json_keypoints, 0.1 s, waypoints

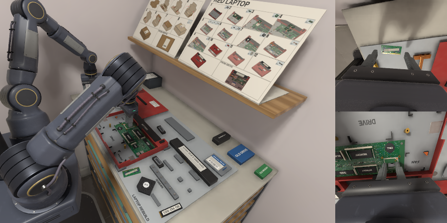R 448 47 44, 0 0 -100, -1 100 0, 24. L 389 409 48, 0 0 -100, 98 -21 0, 77. Base. Camera 134 -632 620, 53 64 -55, 81 -58 10
{"right": {"points": [447.2, 46.6, 163.9, 447.7, 24.9, 43.9, 447.4, 69.0, 44.0]}, "left": {"points": [389.0, 409.5, 168.1, 436.4, 399.1, 48.1, 341.5, 419.3, 48.1]}, "base": [0.0, 0.0, 0.000]}

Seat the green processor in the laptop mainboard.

{"right": {"points": [447.5, 47.5, 179.1, 447.7, 5.6, 59.1, 447.8, 89.6, 59.1]}, "left": {"points": [388.5, 409.1, 156.3, 435.8, 398.8, 36.3, 341.0, 419.5, 36.4]}, "base": [0.0, 0.0, -0.001]}
